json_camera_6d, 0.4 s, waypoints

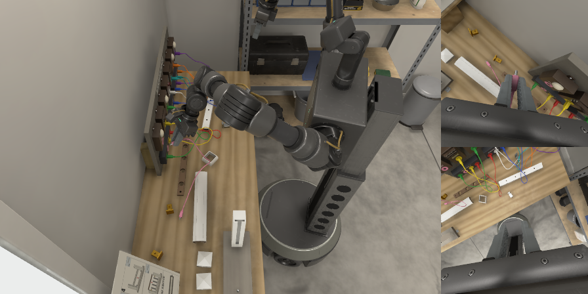R 141 -444 1249, -20 53 83, 27 -78 56, 26. L -170 -23 1214, -43 70 57, -47 -71 52, 12. Base. Camera 2101, 0 -59 -81
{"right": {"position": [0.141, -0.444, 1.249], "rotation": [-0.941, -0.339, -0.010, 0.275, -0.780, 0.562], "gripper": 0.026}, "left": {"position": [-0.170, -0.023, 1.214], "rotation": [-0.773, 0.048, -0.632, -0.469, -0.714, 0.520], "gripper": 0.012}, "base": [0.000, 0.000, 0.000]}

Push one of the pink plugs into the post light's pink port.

{"right": {"position": [0.140, -0.444, 1.249], "rotation": [-0.941, -0.339, -0.010, 0.275, -0.780, 0.562], "gripper": 0.026}, "left": {"position": [-0.164, -0.047, 1.344], "rotation": [-0.862, -0.179, -0.475, -0.151, -0.803, 0.577], "gripper": 0.000}, "base": [0.000, 0.000, 0.001]}
